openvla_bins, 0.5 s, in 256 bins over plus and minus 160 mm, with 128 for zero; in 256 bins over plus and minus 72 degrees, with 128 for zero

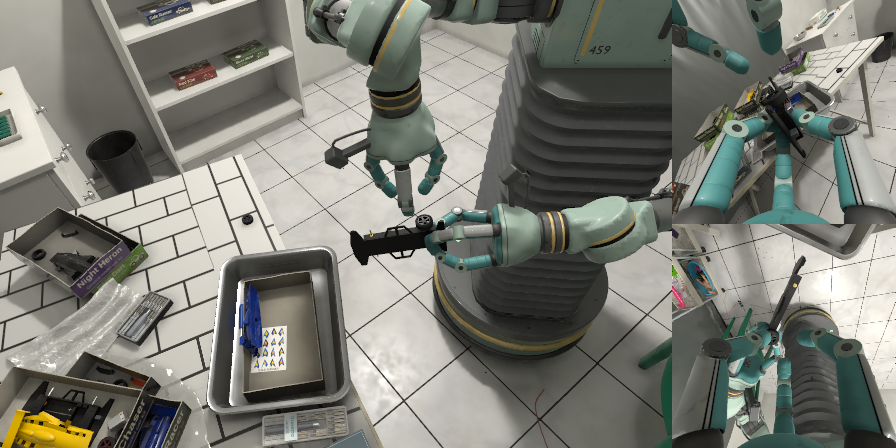R 103 -43 616, 21 66 72, 9 -75 66, 36, tips 0 -26 146, 22 13 147, -23 13 146. L 147 24 655, -97 7 25, 12 -73 67, 6, tips 0 18 146, 5 -5 142, -7 -5 142. Camera 1468, -8 -67 -74

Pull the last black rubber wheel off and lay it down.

137 136 127 128 128 128 64 128 128 128 128 128 128 128 128 128 128 128 128 128 128 128 0 128 128 128 128 128 128 128 128 128
